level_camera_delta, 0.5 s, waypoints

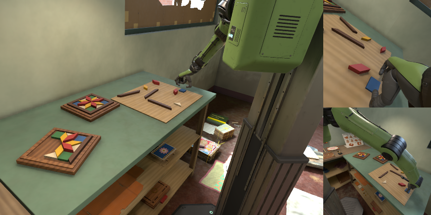R 194 536 1328, 4 100 -7, -84 7 54, 30, tips 16 16 107, 16 77 108, 6 44 75, -10 40 66. Base. Camera 572, 4 47 88, 100 -9 0

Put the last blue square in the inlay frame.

R501526500506503504501t500500501m500500500r500501500 B500500500
